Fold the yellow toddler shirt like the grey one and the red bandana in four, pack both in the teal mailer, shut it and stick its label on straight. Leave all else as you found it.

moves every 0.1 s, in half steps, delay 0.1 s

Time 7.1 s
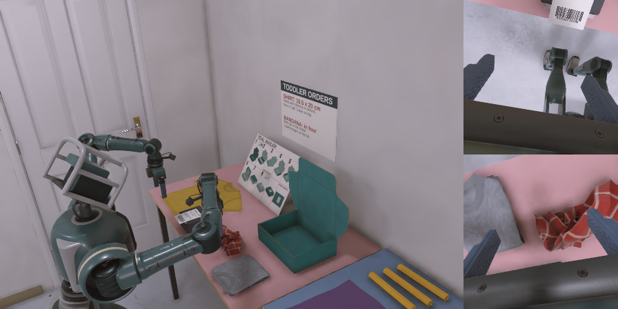C524 R464728576500600500455500589110e466683502 L403709627500600499545499410110e330651641

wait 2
B501503500
B502506501
B503509501
B504511501
B505513501
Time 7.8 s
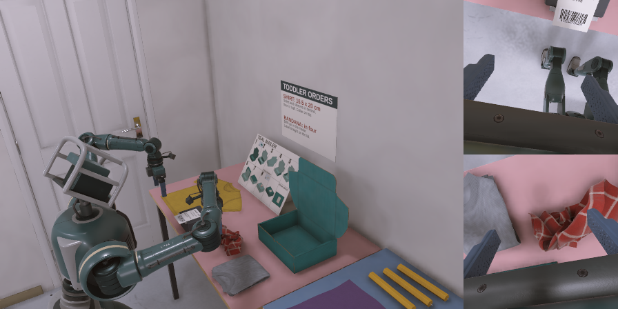C524 R463728580500600500455500589110e466683506 L403709631500600499545499411110e329651645

B506516502
B507519502
B508521502
B509523502
B510526503
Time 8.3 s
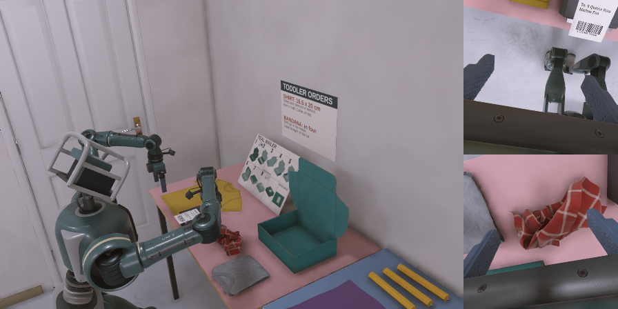C524 R462728592500600500454500589110e465683518 L401709643500600499545499411110e327651656

B511528503
B511530503
B512531503
B512533504
B513534504
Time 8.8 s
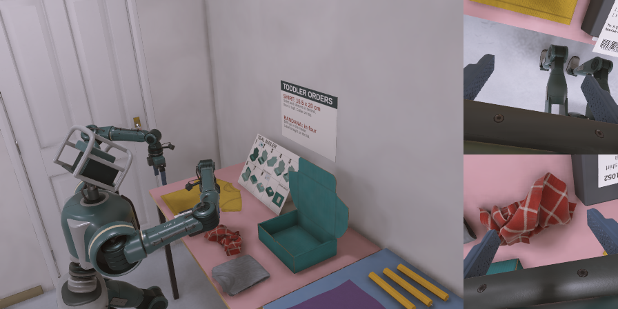C524 R459728611500600500453500588110e463683537 L398709661500600499547499411110e323651673

B513535504
B514537503
B514538504
B514538504
B514539504
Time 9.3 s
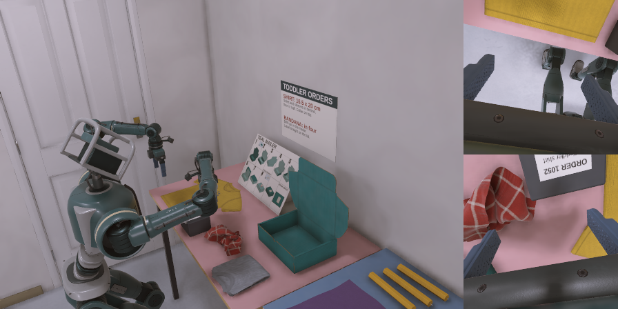C524 R456728632500600499452500588110e461683555 L394709681501600499548499412110e320651690

B515539504
B515540504
B515540504
B515539504
B515538504
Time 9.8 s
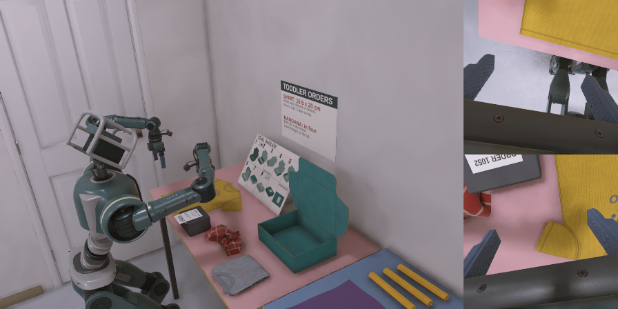C524 R451728659500600499451500587110e457683585 L388709707501600499549499413110e314651717

B514538504
B514538504
B513537504
B513535504
B513534503
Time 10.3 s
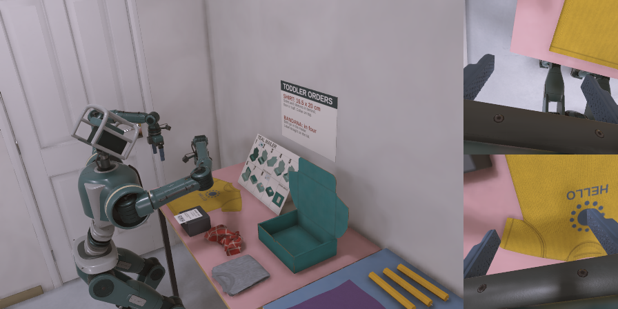C524 R447728682500600499449500586110e454683608 L383709729501600499551499414110e309651738

B512532503
B511531503
B511529503
B511527503
B510525503
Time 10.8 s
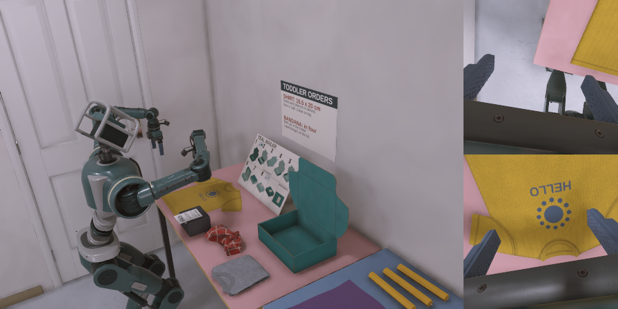C524 R444728699500600499448500586110e452683624 L379709746501600499551499414110e305651752

B508523503
B507521502
B507518502
B506515501
B505513501
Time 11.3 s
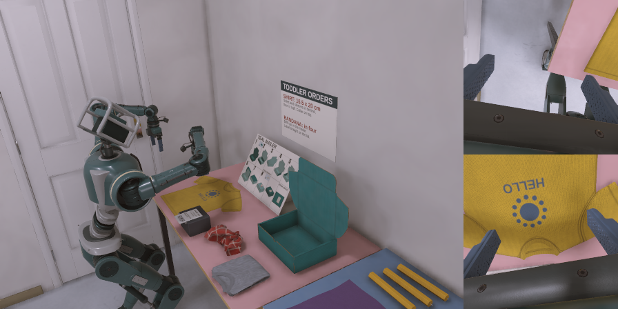C524 R441728712500600499448500585110e450683638 L376709758501600499552499415110e302651764

B504510501
B503508501
B502505501
hold
hold
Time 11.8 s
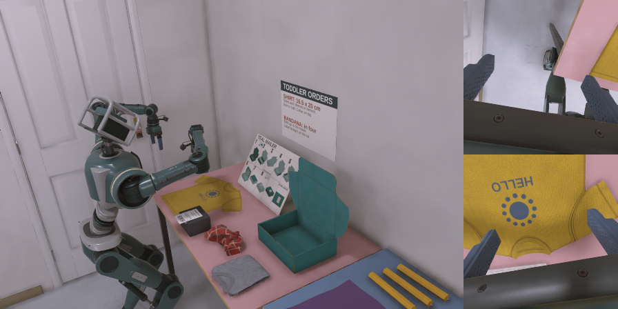C524 R440728717500600499447500585110e449683644 L375709763501600499552499415110e300651770

hold
hold
hold
R523500486500500500494
R544500469500502500485
R556502459500504500500
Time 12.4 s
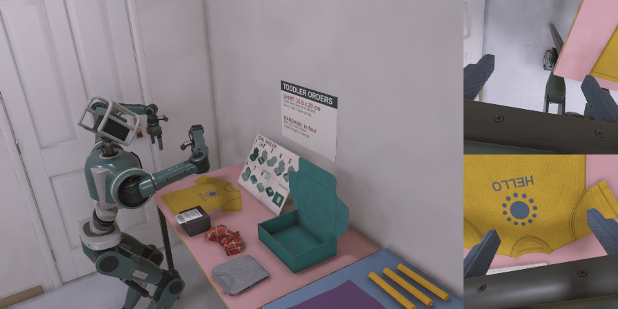C524 R442728716500600499447500585108e449683642 L375709763501600499552499415110e300651770

R557502457500504500488
R560502453
R563504450500502500490
R562506448500504500500
R559506445500504500489
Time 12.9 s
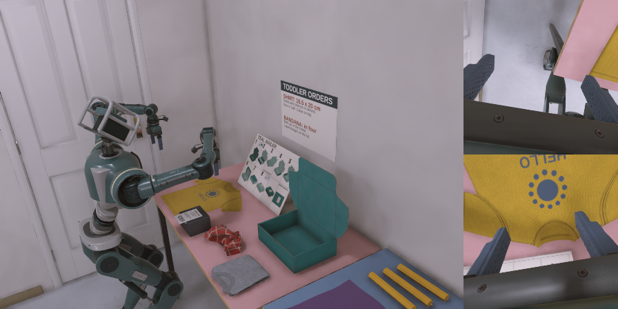C524 R460729703500600500450500587077e455685627 L375709763501600499552499415110e300651770

R554506443500504500500
R551510441499504498490
R549516440
R545522442500500500492
R539530444
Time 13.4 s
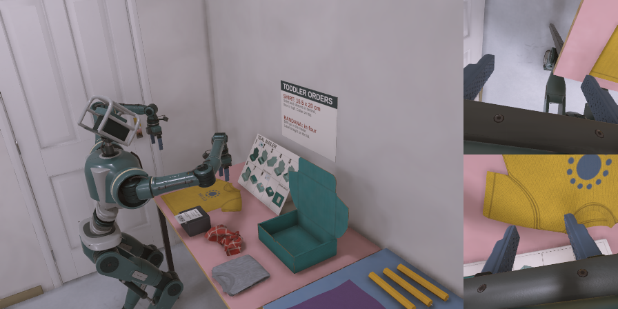C524 R473731688500600500453500588058e456687616 L375709763501600499552499415110e300651770

R538540446500500500493
R535546449
R529548451500500500495
R525546457
R521540463
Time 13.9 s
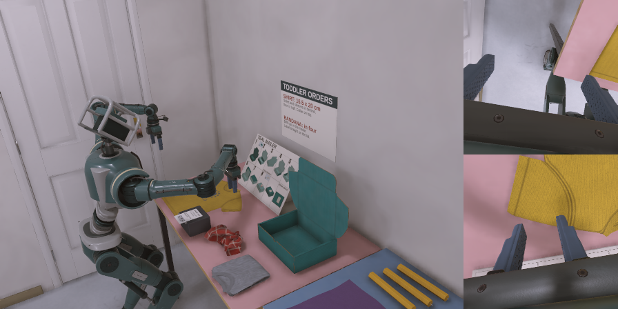C524 R483743672500600500452500588038e456694601 L375709763501600499552499415110e300651770

R514524478
R504508492
R500500500
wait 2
L499500503
L496498506499496498500
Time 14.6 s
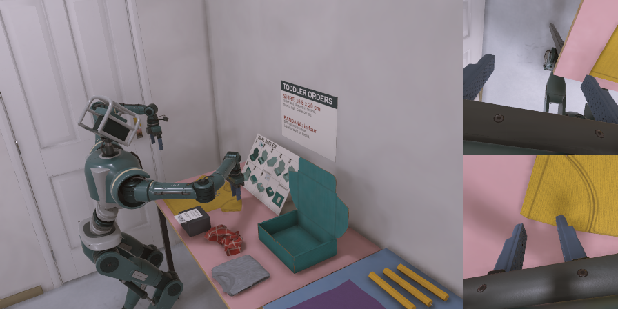C524 R486748668500600500452500588038e456695599 L375709763501600499552499415110e300652770

L493498511498492494500
L490498514495488493500
L488498519495486491500e471520502
L485498522494482489500e465526502
L481500524492480488500e462538505
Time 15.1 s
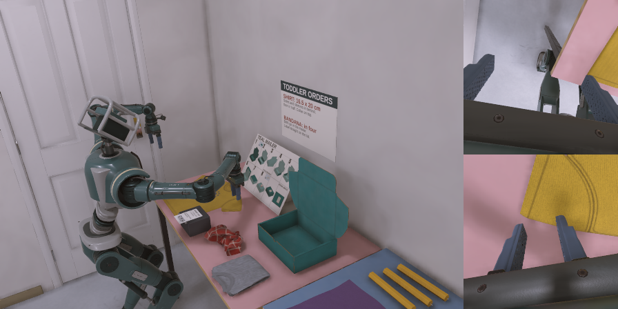C524 R486748668500600500452500588038e456695599 L373708766506600497559494420110e295655771

L481504524487478488500e460546506
L485508522485478486500e460554508
L488512519484478484500e465564510
L493516515482480485500e471574513
L501520508479482484500e479580514
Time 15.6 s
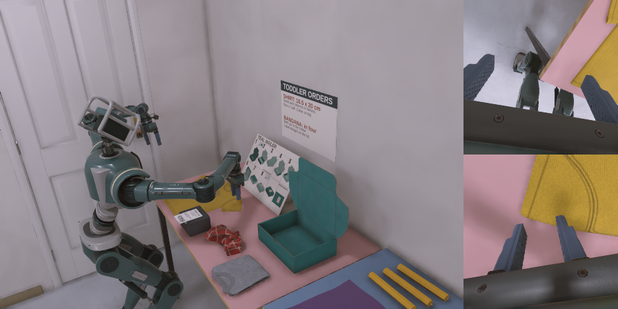C524 R486748668500600500452500588038e456695599 L368710772522597486573474437110e283674773

L511524500478484485500e488586515
L522524490476488485500
L533524480476492485500e522586520
L545520471476498487500e535586521
L554516460477504489500e552580522
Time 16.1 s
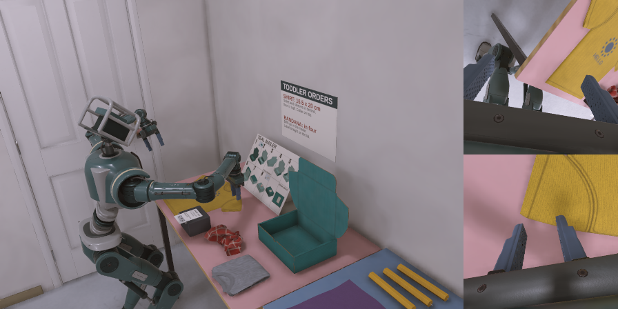C524 R486748668500600500452500588038e456695599 L374717770538587468574451454110e285698778

L563508450480508490500e569568522
L568502440483512493500e579562521
L571494432485514495500e593546518
L570488422490518495500e596530515
L566484417497520497500e601516511
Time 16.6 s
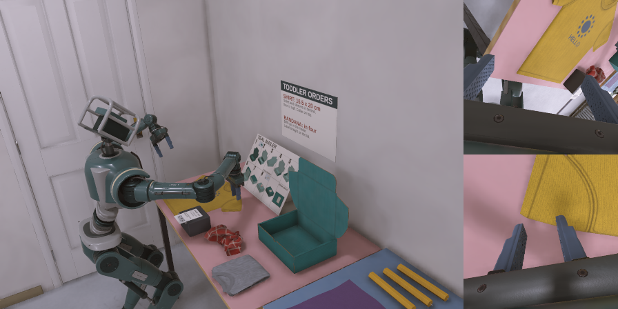C524 R486748668500600500452500588038e456695599 L393717754538577450565439456110e309712783

L559480415501520497500e606500505
L552476414504520499500e602488500
L544476414506520500500e596478496
L536480417511520500500e590470491
L530482422515518501500e585464487
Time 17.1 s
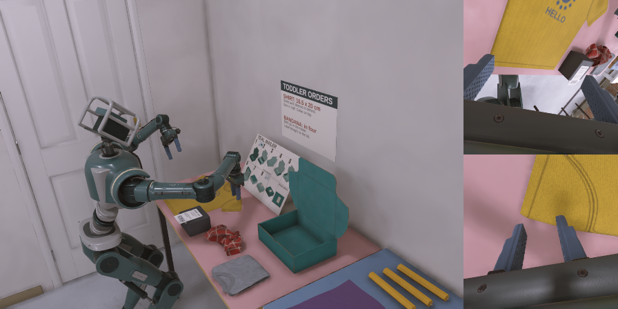C524 R486748668500600500452500588038e456695599 L407712730528579446555441441110e336709783

L524484430515516501500e575460484
L518488438515514501500e562460484
Re499494498 L513492447515512501500e552460484
L507492455515510501500e546464481
L504494464513506500500e536468483
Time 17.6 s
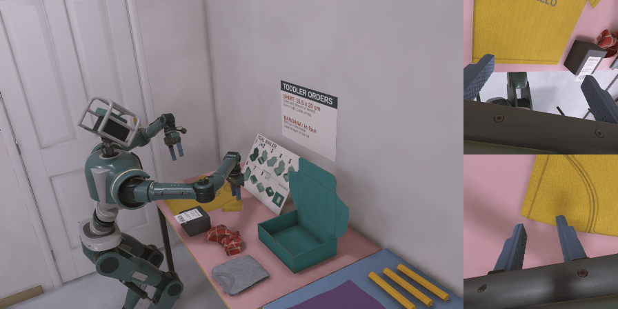C524 R486748668500600500452500588038e456695599 L412708713520587455547451427110e351700779

L505498473510506499500e526478489
L504498482508504499500e519480489
L500500489
hold
hold
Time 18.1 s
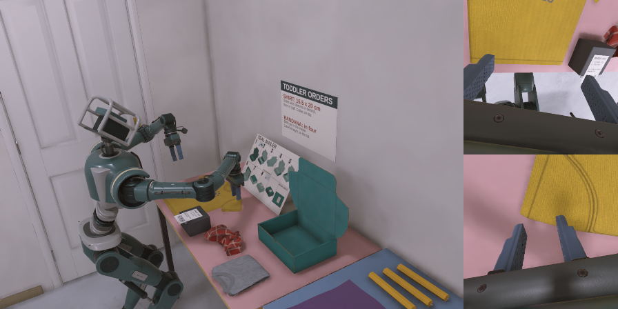C524 R486748668500600500452500588038e456694599 L413708706519591462544458420110e358694776

hold
L503508480503500501494
L506516458508500504487
L508522444510500505500
L509526442510500505491
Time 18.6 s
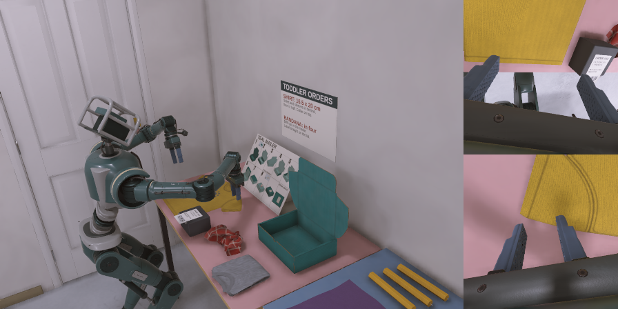C524 R486748668500600500452500588038e456694599 L414710700517592466544462419097e362693774

L506530440508500506500
L506532439510500505491
L505536437512500504500
L504540435510500505491
L505544437510500505500
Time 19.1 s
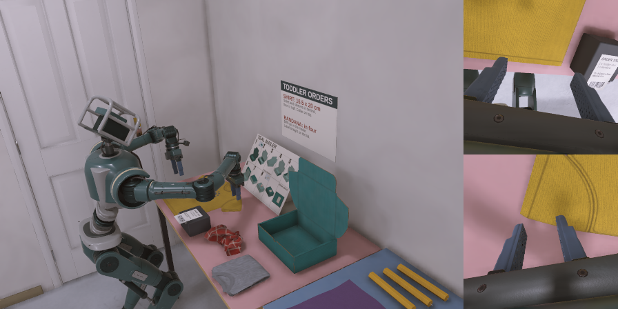C524 R486748668500600500452500588038e456694599 L416720681512596476546473415072e378691760

L504546439513500506491
L503546442513502506500
L502548444511500507490
L499550449513500506500
L498550452513500506491
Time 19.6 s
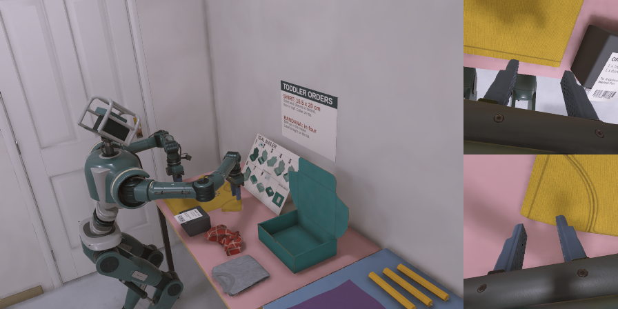C524 R486748668500600500452500588038e456694599 L416734666505599488547487413054e389692743

L499550456513500506500
L499550460513500506493
L497546467510500505500e516506454
L496540472510500503500
L498524484
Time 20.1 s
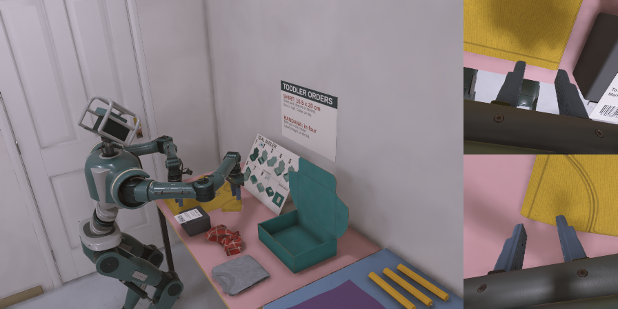C524 R486748668500600500452500588038e456695599 L415747655500600500547499412039e395694729

hold
hold
hold
R499512498 L499512498
R499524498 L499524496
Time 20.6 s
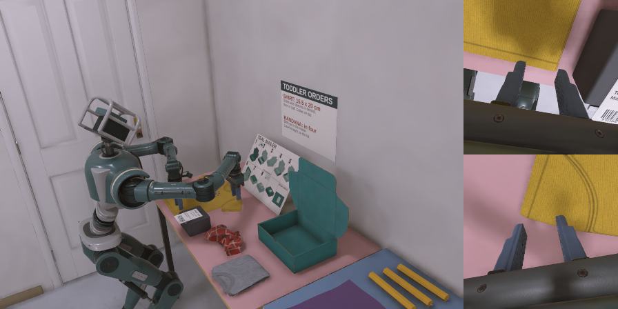C524 R485748668500600500452500588038e456695599 L415749655501600500547500412039e395695728

R499530498 L501530496501500502500
R499532496499500498500 L501532496
R501534496 L498534494
R501534496 L498532494
R499530498 L501530496
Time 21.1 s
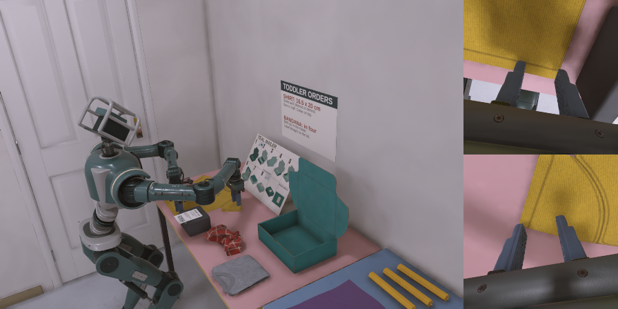C524 R485757667500600500452500588038e456699598 L415757653500600500547500412039e395700726

R499526498 L501526496
R499516498 L499514498
hold
hold
L500500500
hold
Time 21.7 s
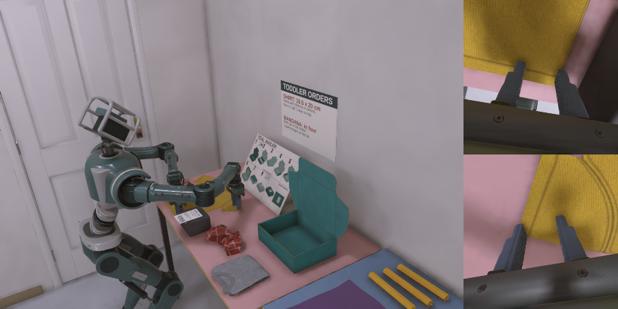C524 R485761667500600500452500588038e456700598 L415761653500600500547500412039e395702726

R500502500 L500502500
R500506500 L500506500
R500508500 L500506500
R501506502 L500506500
R501506502 L500506500
R500508500 L500506500
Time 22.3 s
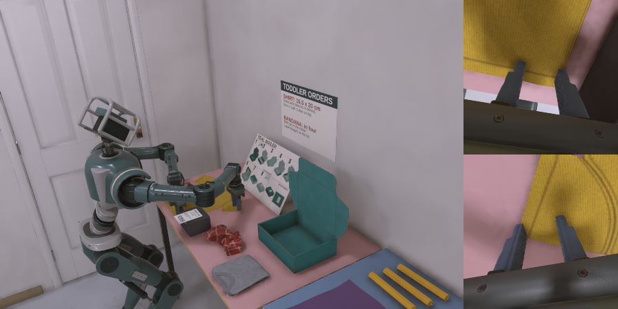C524 R485762667500600500452500588038e456701598 L415762653500600500547500412039e395702726

R500508500 L500506500
R500508500500500500495 L500506500498500501495
hold
R499508498
L500506500500500500500
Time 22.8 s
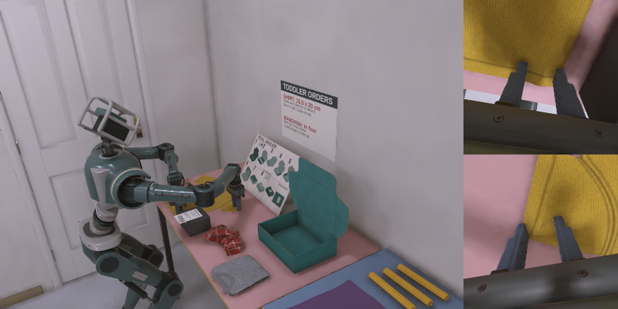C524 R485763667501600500452500588034e456701598 L415762653500600500547500412034e395703726

R499508498500500500496 L500506500500500500496
hold
R500508500501500502496 L502504499500500500496
hold
R499508498500500500496 L500506500500500500496
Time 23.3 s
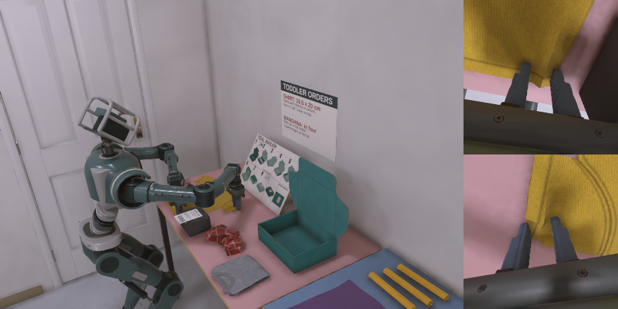C524 R485763667501600500452500588026e456701598 L415762653500600500547500412026e395703726

hold
R500508500500500500496 L500504500500500500496
hold
R500506500501500502496 L500506500498500501495
hold
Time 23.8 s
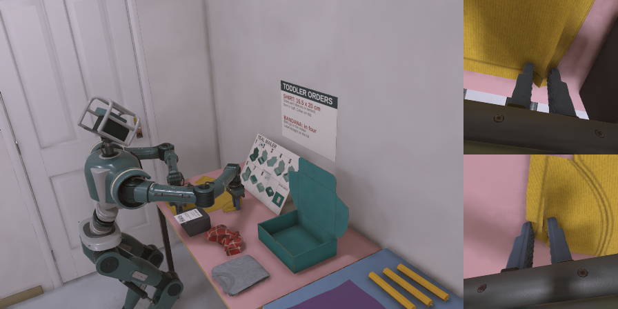C524 R485763667501600500452500588015e456701598 L415762653500600500547500412014e395703726

R499508498500500500495 L500506500500500500497
hold
R499508498498500501497 L502506499500500500497
hold
R500508500500500500497 L500504500500500500497
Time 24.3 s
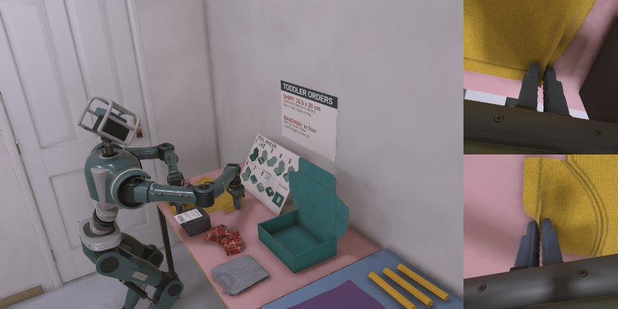C524 R485763667501600500452500588006e456701598 L415762653500600500547500412009e395703726

L500506500
hold
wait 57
R500498500 L500500500
R499486503499500503500 L501494502
R497474503 L501488502
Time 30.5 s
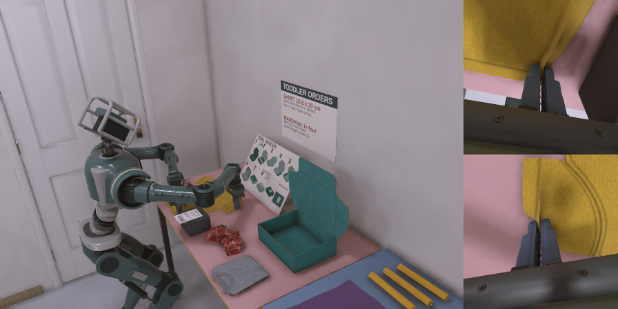C524 R485762667501600500452500588004e456701598 L415762653500600500547500412004e395703726

R498468505 L499484503
R498464505 L498482501
R496462508 L500480500
R496460508 L501478502
R496458508501500502500 L499476503
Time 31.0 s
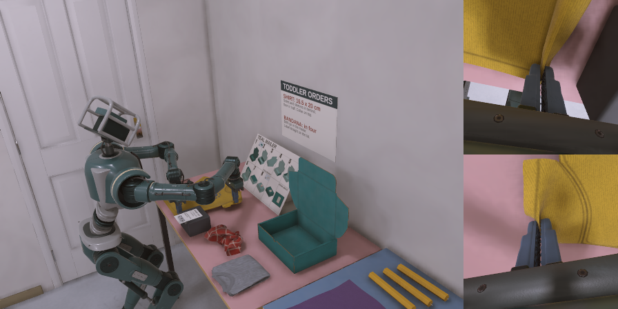C524 R484753669500600500452500588004e456698599 L415757653500600500547500412004e395701726

R495456510 L499474503
R494452513 L501472502
R493448517 L501468504
R493444517 L499466504
R491442518 L499464504
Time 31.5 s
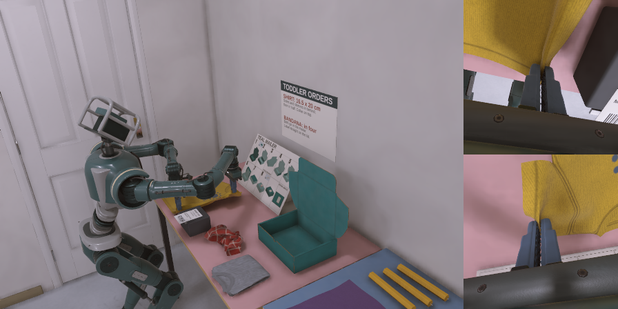C524 R483740672499600500452500588004e456693602 L415749654500600500547500412004e395697727

R492440520 L499460504
R493440517 L499458504
R495438515 L501456504
R498438511502500495500 L503454501495500498500
R499440509505500490500 L504452499492500496500
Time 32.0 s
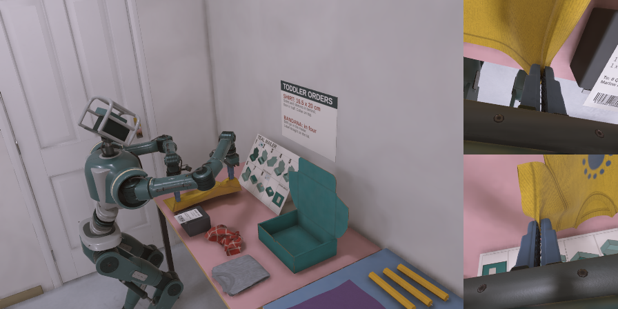C524 R481721677501600501453500588004e456684608 L415736655500600498547498412004e395691728

R499438509506500487500 L506448498490500495500
R499436509506500487500 L507446495490500495500e494474513
R499438509506500487500 L507446495490500495500
R501440508506500487500 L507444495490500495500
R503438508506500487500e489460500 L507442495490500495500
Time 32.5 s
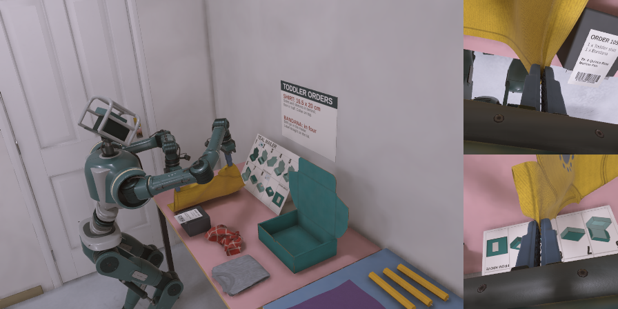C524 R481704680513599507453500588004e455676608 L417721654505599489547488413004e393685731

R502438506506500487500e486450496 L506442494490500495500
R501440504506500487500e486456496 L506444494490500495500
R503442503506500487500 L509444495490500495500e491466505
R503442501505500490500 L508446493490500495500e487456507
R503442501505500490500 L506446494492500494500e489462504
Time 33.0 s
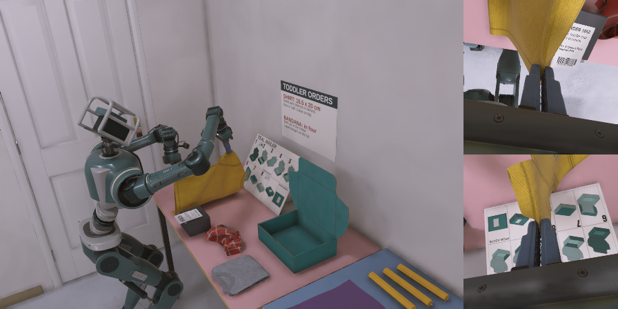C524 R482687681524596512453501588004e451666608 L419705653509597480546478414004e391676732

R504444501505500490500 L506448494492500494500
R504446501505500490500 L506448494490500497500
R502448499505500490500 L508450493490500497500
R504448499505500490500e485470501 L506452494492500496500
R504450499505500490500e480464498 L506454494492500496500
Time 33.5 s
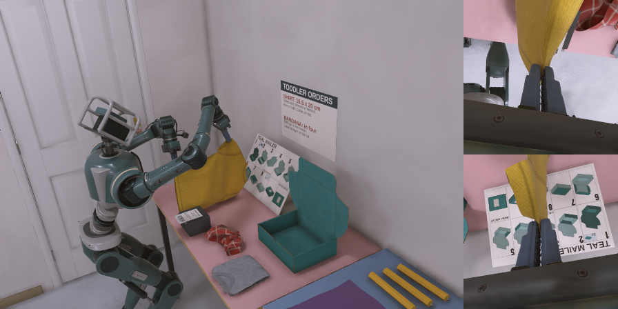C524 R483674681532593516453501588004e449661609 L421693651513595472546470416004e390671731

R504452499503500490500e483470500 L506454494492500494500
R504454499503500490500e486478503 L506456494492500494500
R504456499506500492500 L506458494492500496500
R503458497504500492500 L506458492494500496500
R503460497504500492500 L506460492494500496500
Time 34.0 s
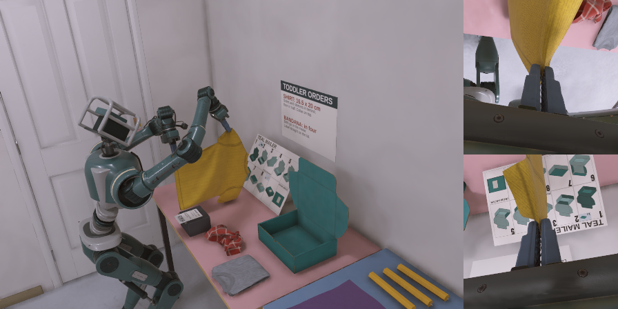C524 R484661680540590520453502588004e445653609 L422680649516593466544462419004e389667730

R504464499504500492500 L504464494493500498500
R504468499504500492500 L505470496495500498500
R503480497 L503482497
hold
L500500500498500501500
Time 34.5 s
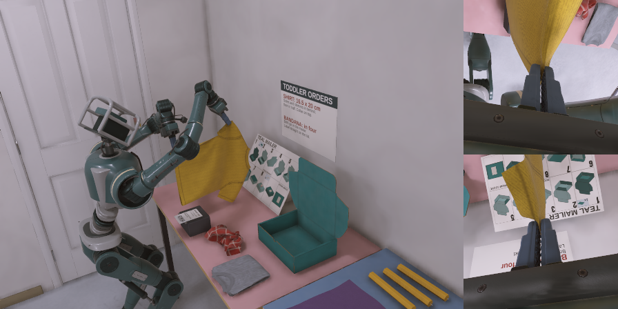C524 R485653680545587522453502588004e442650610 L423673648518591462543458420004e388663727

hold
hold
hold
hold
hold
